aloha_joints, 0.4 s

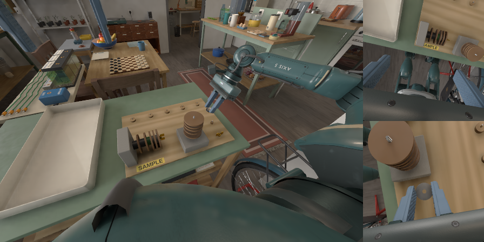R joints 80 72 -78 104 -69 79 -60, 430 -287 145, 0 45 -89, 100 0 1, 27. L joints 144 15 -112 77 -39 99 -125, 412 59 424, 0 0 -100, 0 -100 0, 110. Torso joints 355. Base. Head -22 46. Camera 104 -30 483, 64 -25 -72, -37 -93 0
[2.516, 0.270, -1.960, 1.350, -0.683, 1.720, -2.177, 1.00, 1.393, 1.260, -1.355, 1.809, -1.211, 1.386, -1.055, 0.24, 0.355, 0.000, 0.000, 0.000, -0.377, 0.811]

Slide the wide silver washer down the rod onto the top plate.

[2.515, 0.270, -1.960, 1.350, -0.684, 1.720, -2.177, 1.00, 1.454, 1.117, -1.304, 1.883, -1.155, 1.518, -1.070, 0.20, 0.355, 0.000, 0.000, 0.000, -0.377, 0.810]
